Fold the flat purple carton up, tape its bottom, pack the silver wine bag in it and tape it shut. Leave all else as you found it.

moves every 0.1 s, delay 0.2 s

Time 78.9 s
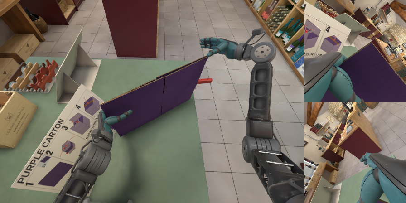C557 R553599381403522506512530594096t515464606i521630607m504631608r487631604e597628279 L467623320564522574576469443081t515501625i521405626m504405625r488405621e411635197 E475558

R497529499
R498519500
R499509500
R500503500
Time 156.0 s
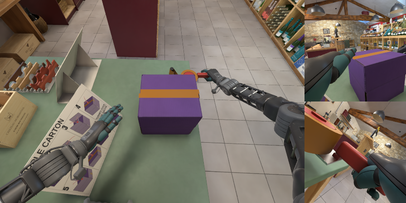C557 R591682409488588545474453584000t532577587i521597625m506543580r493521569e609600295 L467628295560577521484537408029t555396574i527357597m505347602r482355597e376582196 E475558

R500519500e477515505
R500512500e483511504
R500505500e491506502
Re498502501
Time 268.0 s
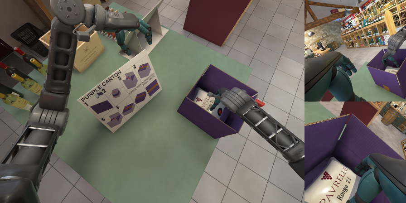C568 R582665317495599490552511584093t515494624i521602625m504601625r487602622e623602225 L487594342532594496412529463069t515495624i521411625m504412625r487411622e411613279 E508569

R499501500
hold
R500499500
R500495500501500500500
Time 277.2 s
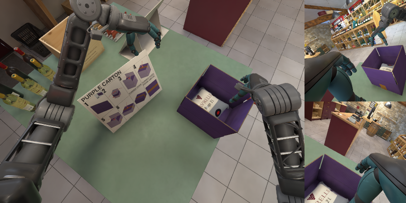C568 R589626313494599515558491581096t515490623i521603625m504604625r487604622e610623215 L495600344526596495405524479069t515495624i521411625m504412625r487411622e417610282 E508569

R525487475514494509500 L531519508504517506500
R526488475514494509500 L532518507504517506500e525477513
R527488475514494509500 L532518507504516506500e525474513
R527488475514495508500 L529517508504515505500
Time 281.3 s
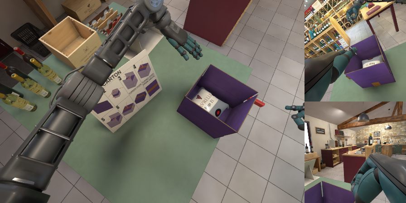C568 R618612286458570557548464580000t522545582i517552626m506543575r490540566e595628166 L522616350505600499405505532030t556396574i527357597m504347602r482355597e446589293 E508569

R500520500e501519500 L500520499t501501500e500519500
R500525500e498522499 L500524500e500522500
R500526500e497522499 L500526500t499500501e500523499
R500523499e499521499 L500523500e501522499
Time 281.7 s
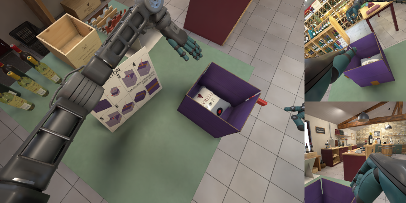C568 R618613287458571557548464580000t521544580i517548624m506544575r490541566e595626166 L522617350505600498405505532030t557396574i527356597m504347602r482355597e446588293 E508569

R500520500e501520500 L500520500e501521500
R500519500e501521501 L500520500e500520500
R500521500e500521501 L500521500e500520500
R500521500e500521500 L500521500e500520500
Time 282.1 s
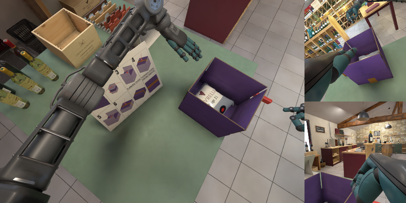C568 R618614286458571557548464580000t521544580i517548624m506544575r490541566e594627165 L522618350505600498405505532030t556396575i527356597m504347602r482355597e446589293 E508569

R500521500e501520500 L500520500e500520500
R500519500e501520500 L500519500e500520500
R500519500e501520501 L500519500e500520500
R500519500e501520501 L500519500e501519500
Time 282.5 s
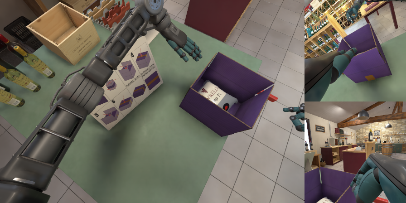C568 R618614286458571557548464580000t521544580i517548624m506544575r490541566e594628165 L522618350505600499405505532030t556396575i527356597m504347602r482355597e446590293 E508569

R500516500e503519501 L500516500e501518501
R500509500e503514501 L500509500e500512501
hold
hold
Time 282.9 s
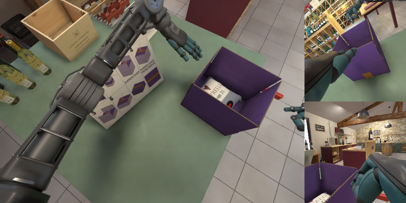C568 R618612286458570557548464580000t521544580i517548624m506544575r490541566e595627166 L522617350505600498405505532030t556396575i527356597m504347602r482355597e446589293 E508569

hold
hold
hold
E493498
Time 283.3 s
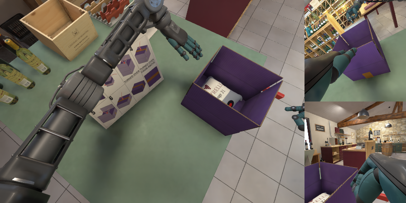C568 R618612286458570557548464580000t521544580i517548624m506544575r490541566e595627166 L522616350505600499405505532030t556396575i527356597m504347602r482355597e446589293 E508569

E471490
E438480
E409470
E394466
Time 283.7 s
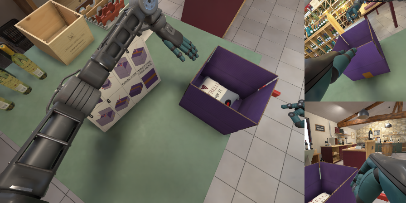C566 R612612298453570553540464584000t521544580i517548624m506544575r490541566e602628175 L511617352505600499403505522030t556396575i527356597m504347602r482355597e441590287 E502567

E401468
E429477
hold
hold
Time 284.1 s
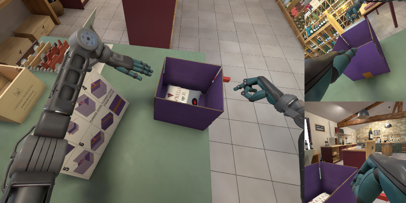C559 R582614333436570531506464593000t521544580i517548624m506544575r490541566e618630216 L467619346505600501401505485030t556396575i527356597m504347602r482355597e427591260 E480560

hold
hold
hold
hold
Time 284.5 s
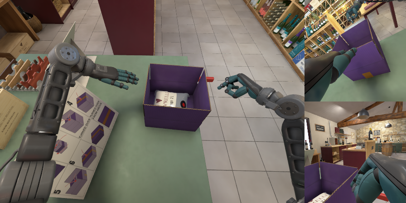C557 R572615340434570526498464593000t521544580i517548624m506544575r490541566e619630226 L458619342505600502403505476030t556396575i527356597m504347602r482355597e425592253 E475558

R500501500 L501501500
R497507501 L503507500
R493514501500499500500 L506514499
R487521502 L511522498
R482525503 L516526498
R480520503 L519521498
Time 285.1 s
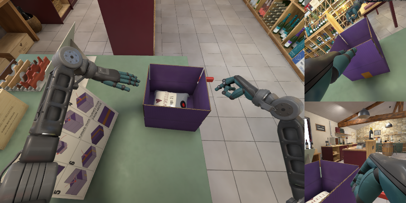C557 R569620340434571525497464593000t521544580i517548624m506544575r490541566e617631225 L460625342505600502403505476030t556396575i527356597m504347602r482355597e426595252 E475558

R480511502 L519511499500501500500
R483504502 L516504500
R488501502i500501500 L512501500500501500500
hold
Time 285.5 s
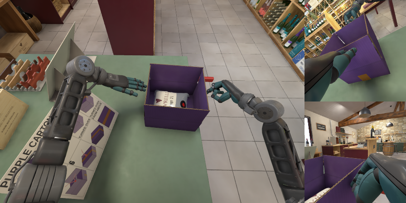C557 R561626341434571525497464593000t521544580i517547624m506544575r490541566e614634226 L468630341505600501403505477030t556396575i527356597m504347602r482355597e429599252 E475558

R497500500
Ri499504502
L501500500m501499498
L502501500
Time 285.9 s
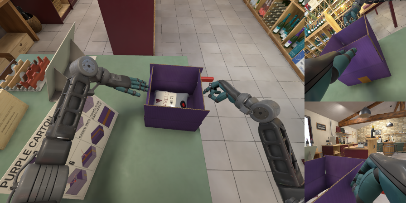C557 R560626342434571525497464593000t521544580i517547624m506544575r490541566e614634226 L469630341505600501403506477030t556396575i527356597m504348603r482355597e429599252 E475558

R495501500i500501500 L506501500500501500500m501498498
R488502501 L511503501500502500500m501499499e502495504
R479506502 L519507501499504501500e505491506
R472510503i499504501 L525511501499505501500m501498497e508489507
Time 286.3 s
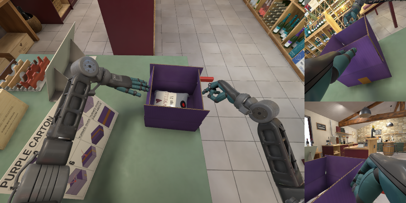C557 R558627342434571525497464593000t521544580i517547624m506544575r490541566e613634227 L471631341506600501403506478029t556396575i527356597m504348603r482355597e429598252 E475558

R470515502 L529517502500506499500e513491507
R472520502 L528523502501506498500m502498498e515493507
R477524503i500499500 L523528501501506495500m502498499e515497505
R482524505i499504501 L518532500501505492500m502499499e514500504
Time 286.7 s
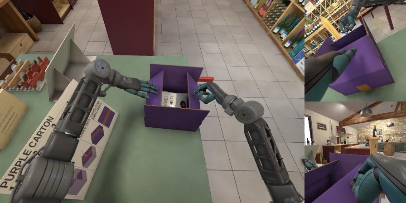C557 R546633343434571525496464593000t521544580i517548624m506544575r490541566e608638228 L482638342508600501401508485030t556396575i527356597m504347602r482355597e434595255 E475558

R488524508i500497499 L513533498501504491500m502499499e511504502
R493523512499500501500i500501500 L510530496501503492500e508505500
R497521516i501497499 L509526493501502494500e502508496
R500517519i500500501 L512520490501501495500e497511495
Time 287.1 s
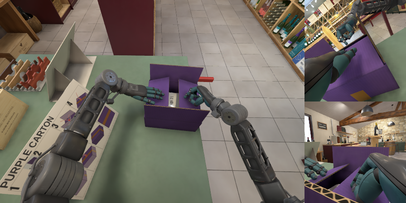C557 R541641345434570525496464593000t521544580i518545623m506544575r490541566e604640229 L488649342520598501402520490031t556396575i527356597m503344599r482355597e438595256 E475558

R501511519 L519514489501501496500m503502503e495509495
R502508518i500498499 L525508488500502496500i500501501e496505497
R502505515 L529505489500502497500e498501499
R501504512 L530504491500501497500e501499501
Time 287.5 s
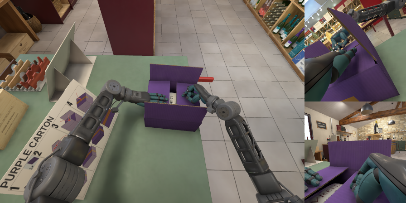C557 R540646354433570524496465593000t521544580i518543623m506544575r490541566e603640237 L496656337529596502405529492032t556396575i526356596m506344599r482355597e437600254 E475558

R501503508i499502501 L529506493500501498500i501501502m499500500r500501501e508499502
R501502505 L526507495500501498500i501500500m498500499e511501500
R501496503498501499500i499504502 L523507497500500498500
R501487502496502499500 L518507498501500498500m499500500
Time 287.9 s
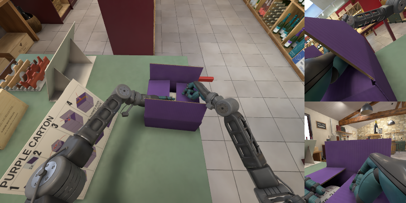C557 R541646357433570525496464593000t521544580i519539621m506544575r490541566e603640240 L507658334533594502406533493030t556396574i527356597m506345601r482355597e438600254 E475558

R502471503493504498500i499503501 L512505499501500499500m500501502
R503458503490505498500i499505502 L505504500i499500501m500502502
R505450504488506497500i499505502 L503503500i499501501m499500500
R504448508487506497500i499504502 Lt499500501m500502502
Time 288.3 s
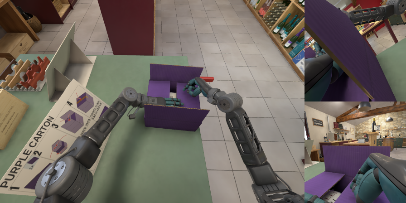C557 R541635358435573522500472596000t521544580i518544623m506544575r490541566e602640245 L514659333536593502407536493031t556396574i527356596m505345600r482354596e443602254 E475558

R501452519486505496500 L502502500500500501500m500501500r500501501
R498460529486505496500e494474566 Lm500501501
R497472538488504496500e488472561 Lt500501500m500500499
R495487542491502497500
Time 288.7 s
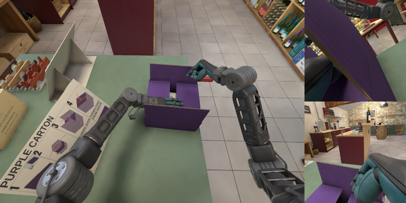C557 R542615365440579511508492599000t521544580i517548625m506544575r490541566e601632269 L515659333537593502407537493030t556396574i526357597m504347603r482356598e443602254 E475558

R494506536495501498500 Lt499500500m500500498
R495521525 Lt501501500m500500498
R496529506 Lt503501501m499499498
R497529490 Lt502501501m499499497
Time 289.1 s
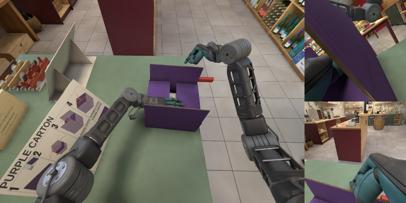C557 R540614379443582505509500600000t521544580i517548625m506544575r490541566e597625282 L515659334537593503407537493030t555396574i526357597m505347603r482356598e443602254 E475558

R497522477 Lm499499496
R497516471 Lt498500501m499498495
R496518468499500500500 Li500500501m500498494
R496524468t499500500r500499501 Lt498499500i500501501m500499498
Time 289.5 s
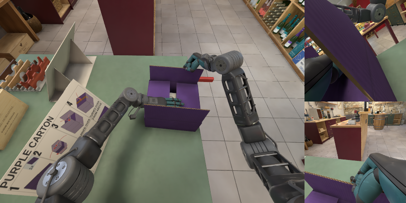C557 R538624373442582506510499600000t522544580i517548625m506544575r490541566e598631274 L515659334537593502407537493031t556397574i527357596m504346600r482355597e443602254 E475558

R495531471 Lt498499500i500501501m500502503r500500501
R496536476i501496499r500499501 Li500501501m500503506
R497535483r500499500 Lt500500499
R497533490t498503498 Lt501500500i501501502m500503505r500501501
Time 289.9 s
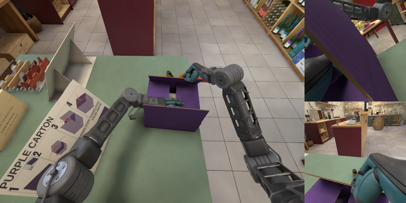C557 R537628363442581508510498599000t522542582i516553626m506544575r490540566e599635266 L515660334537593503407537493030t555396575i526356596m504346599r482354596e443602254 E475558

R498525498t498504497i500494498 Lm501501502
Rt500501499r500501500 Lm501502502r500501501
R499504498 Lm501500500r500501500
Li500500499m501501501r500500499
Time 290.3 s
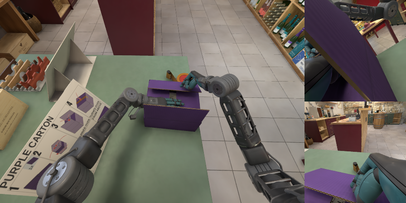C557 R537636360442581506510499599000t520544580i517546624m506544575r490540566e600637259 L515660334537593503407537493030t556396574i527356597m504346602r483355598e443602254 E475558

Ri500499500 Li500500499
Li500500499m500501501r500499498
Ri499500500
Lr500499497
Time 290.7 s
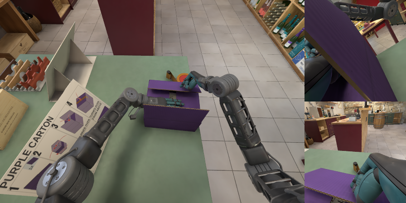C557 R537637360442581506510500600000t521544580i517546624m506544575r490541566e600637259 L515660334536593503407536493030t556396574i527357597m505346602r483356599e443602254 E475558

Ri500501500 Lr500499497
Lr499499496
Lm500501501r499498495
Li500501501r499498495
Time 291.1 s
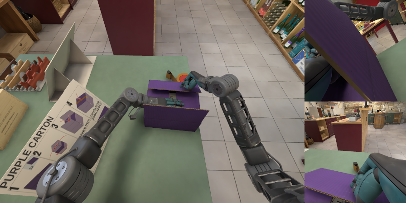C557 R537637360442581506510500600000t521544580i518546624m506544575r490541566e600637259 L515660334536593503407536493030t556396574i527357596m504346601r482355598e443602254 E475558

L499501499m500502502r500499497
Ri499502501 L494498499r500500501
L487495499500500502500i499501502m500503503r500500502
L475488500500500504500
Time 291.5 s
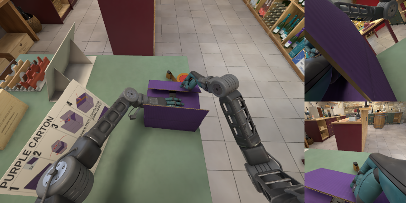C557 R537637360442581506510500600000t521544580i518546624m506544575r490541566e600637259 L515660333536593503407536493030t555396574i527356596m504346600r482354593e443602254 E475558

Ri499502501 L465481500499500505500i500500501m500502503r501502503
L463473501499500505500m500500501
L466466500499500504500i500500499m500499499e470479498
L472459500499499503500e472475499
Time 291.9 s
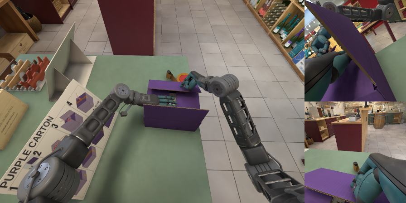C557 R537637360442581506510500600000t521544580i517547624m506544575r490541566e600637259 L501652334530595502405530493029t555396574i527357597m504348603r482355597e431598253 E475558

L477454499499499503500e475474498
L482451498500499503500m500499499e479474499
R499504499499499500500 L484451497500499502500i500499500e481475497
R499506499499497500500i499500500 L488460490499497502500e477479492
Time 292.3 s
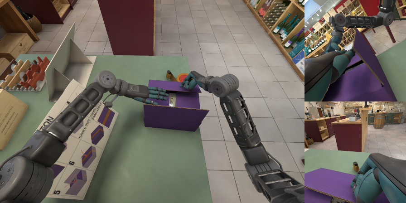C557 R537636360442581506510500600000t521544580i517547624m506544575r490541566e600637259 L491635334526597502404526492029t555396574i526357597m504347602r483355597e422589252 E475558

R499508499499495500500i499501500 L492471481499494502500
R500510499498492499500 L496483470499490502500
R500511499497490499500i499503501 L500492461499488501500
R500513500497489499500i499503501 L503497456499487501500e462490469
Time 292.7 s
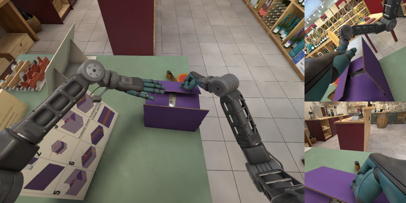C557 R537638360442582501503501600000t521544580i518545624m506544575r490541566e601636260 L486619327522598504404522482030t555396574i526356597m504346602r483355597e407579246 E475558

R501513501497489499500 L504499454499486501500e467484471
R501513501497488499500i499505502 L504499454499486501500e471481471
R501513500497488499500i498506502 L505500455499486501500e476478474
R501512501498489499500i498507502e502496509 L506501457499486501500
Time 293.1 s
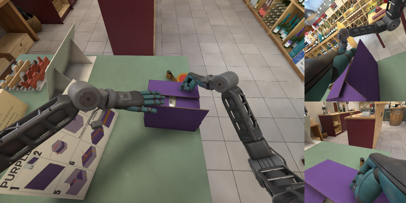C557 R537643360444582488486505599000t521544580i518544623m506544575r490541566e603634264 L487619308518598508409520462030t555396574i526356597m504346602r483355597e392574233 E475558

R500512501498490499500i498507502 L507504459498486501500e487481482
R500508501499492499500i498508502 L514509468499485501500e496491494
R501509500499494499500i498507502 L522521477498484501500
Ri498510503 L528526485499484500500
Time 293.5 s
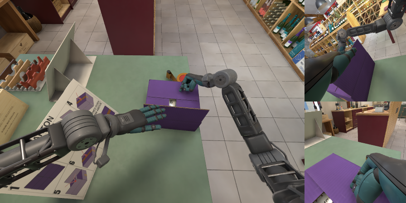C557 R537645360446582478472507596000t521544580i518544623m506544575r490541566e603632268 L490620291514598510419518444030t555396574i526356597m504346602r483355597e387565226 E475558

R501508498499499499500i498511503 L530530491499484500500
L525524496500487500500
Ri497512503 L517516499500491500500
Ri497513504 L508509499500495501500
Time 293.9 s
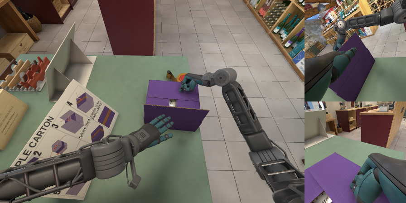C557 R537645360447581476470508595000t521544580i518544623m506544575r490541566e603631268 L502631287512599512434517427030t555396574i526356597m504346602r483355597e393576234 E475558

L503504499
Ri497514504
R501509498
Ri497514504
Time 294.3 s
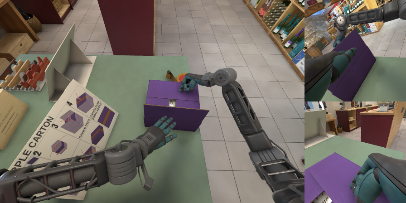C557 R537645360447581477470508595000t521544580i518544623m506544575r490541566e603631268 L504633287510599513437516424030t555396574i526356597m504346602r483355597e396579236 E475558

Ri497515504
Ri497516504
Ri497517504 L500501498
hold
R501509499i497516504
hold
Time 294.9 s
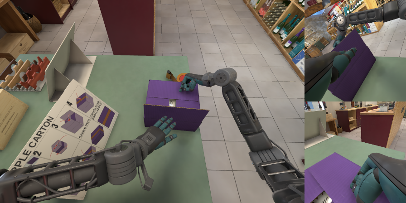C557 R537645360447581476470508595000t521544580i518544623m506544575r490541566e603631268 L504634287510599513437516424030t555396574i526356597m504346602r483355597e396579236 E475558

Ri497517504
hold
R501508499i496518504
R501507499
Ri496519504
R501506499
Ri496519504
Ri496520504
Ri496520504
hold
Ri496520504 L502499501500499500500
L505498503499496500500
L510497506498493501500
